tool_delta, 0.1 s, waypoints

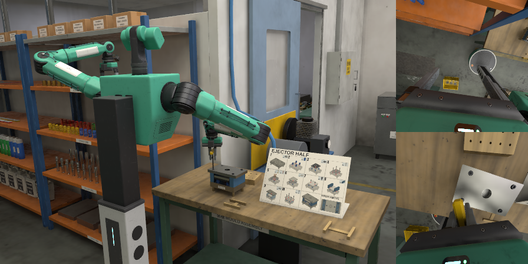R 65 570 1882, 2 100 5, 97 -1 -23, 15. L -536 131 2058, 0 100 0, 82 0 -58, 110. Base. Camera 773, -1 22 98, 100 4 0

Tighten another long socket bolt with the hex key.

R500499499504500417485 L500500500500500500500 B500500500
